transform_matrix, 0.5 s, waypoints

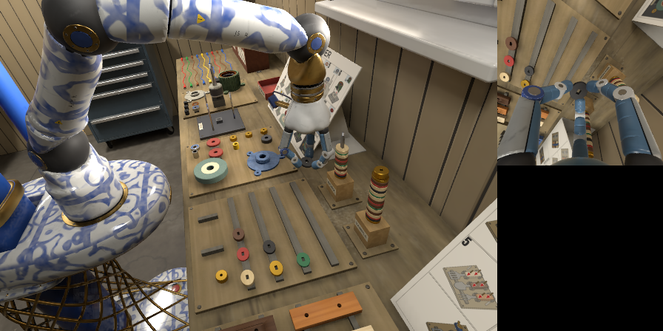R 571 -120 140, -1 0 -100, 100 1 -1, 25, tips 0 -22 146, 17 10 146, -17 10 146. Base. Camera 393 -598 532, 8 79 -61, 97 -21 -14
matrix: -0.013 1.000 -0.005 0.571 1.000 0.013 0.005 -0.120 0.005 -0.005 -1.000 0.140; gripper: 0.025; thumb: 0.000 -0.022 0.146; index: 0.017 0.010 0.146; middle: -0.017 0.010 0.146
base: 0.000 0.000 0.000

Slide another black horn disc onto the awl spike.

matrix: -0.004 1.000 -0.005 0.653 1.000 0.004 0.004 -0.098 0.004 -0.005 -1.000 0.188; gripper: 0.010; thumb: 0.000 -0.014 0.143; index: 0.008 0.005 0.142; middle: -0.008 0.004 0.141
